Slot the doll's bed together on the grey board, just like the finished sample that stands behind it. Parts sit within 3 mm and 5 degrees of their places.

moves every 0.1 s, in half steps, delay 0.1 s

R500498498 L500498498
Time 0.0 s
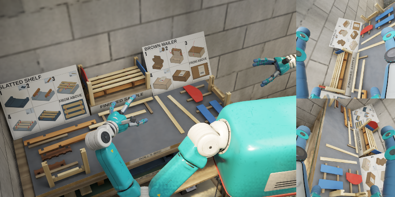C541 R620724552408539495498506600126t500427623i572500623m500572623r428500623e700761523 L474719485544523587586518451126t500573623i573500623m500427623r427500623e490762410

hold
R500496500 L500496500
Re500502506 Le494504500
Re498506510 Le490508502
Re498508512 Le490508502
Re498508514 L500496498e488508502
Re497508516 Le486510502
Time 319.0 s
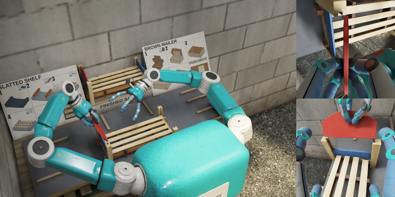C541 R463758530435545439489574566126t500430623i569500623m500569623r430500623e568752569 L431760512551586497535483592006t500510622i509500623m500491622r490500623e395732445

Li480503487m498520487r521503487
Li480503487m498520487r521503487
L500500498i480503487m498520487r521503487
L500504498i480503487m498520487r521503487
L502506498498500500500i480503487m498520487r521503487
L502508498i480504487m498520487r521503487
L502506500i480504487m498520487r521504487
L500504498i480504487m498520487r521504487
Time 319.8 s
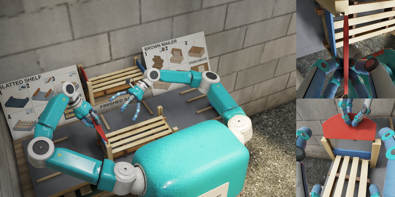C541 R463758530435545439489574566126t500430623i569500623m500569623r430500623e568752569 L431762512551586496535484592006t500510622i509500623m500491622r490500623e395732445

L500504498i480504487m498520487r521504487
L500502498i481504487m498520487r521504487
L500500498i481504487m498520487r521504487
L496500496i481504487m498520487r521504487
L500498498498500506500i480504487m498520487r521504487
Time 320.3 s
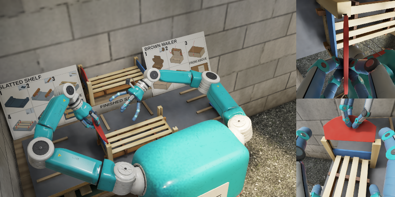C541 R463758530435545439489574566126t500430623i569500623m500569623r430500623e568752569 L431763512551586496535484592006t500510622i509500623m500491622r490500623e395733445

L506494500493500516500i480504488m498520487r521504487
L512494504489500524500i481504488m498520487r521504487
L514494504489500524500t499483490i481504488m498520487r521504487
L512494502489500524500i480504487m498520487r521504487
L512496502489500524500i480504487m498520487r521504487
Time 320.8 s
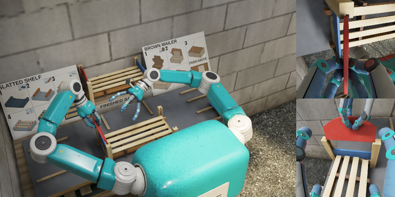C541 R463758530435545439489574566126t500430623i569500623m500569623r430500623e568752569 L432763513540591490536494593006t500510622i509500623m500491622r490500623e397730450

L514496504491500524500i480504487m498520486r521504486
L514498504491500524500i480504487m498520487r521504487
L512500502491500522500i480504487m498520487r521504487
L512502502491500520500i480504487m498520487r521504487
L510502502491500516500i480504487m498520487r521504487
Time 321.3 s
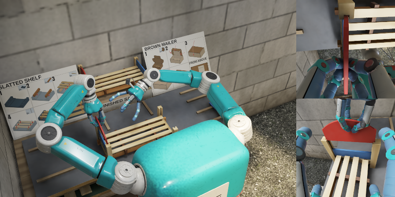C541 R463758530435545439489574566126t500430623i569500623m500569623r430500623e568752569 L435763514520596481535511593006t500510623i509500623m500491623r490500623e401726459

L508504502i480504487m498520487r521504487
L504504500t499483489i480504487m498520487r521504487
Lt499483489i480504487m498520487r521504487
Lt499483489i480504487m498520487r521504487
Lt499483489i480504487m498520487r521504487
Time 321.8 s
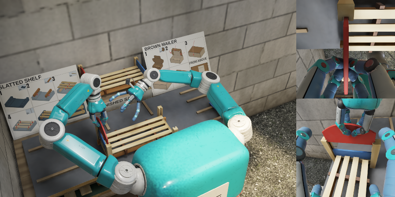C541 R463758530435545439489574566126t500430623i569500623m500569623r430500623e568752569 L436765515512596477534518592006t500510623i509500623m500491623r490500623e403726462

Lt499483489i480504487m498520487r521504487
L500498498t499483489i480504487m498520487r521504487
L500502498502500500500t499483489i480504487m498520487r521504487
L502508498t499483489i480504487m498520487r521504487
L502518498502500500500t499483489i480504487m498520487r521504487
L502526498t499483489i480504487m498519487r521504487e496504496
L502530496t499483489i480504487m498519487r521504487
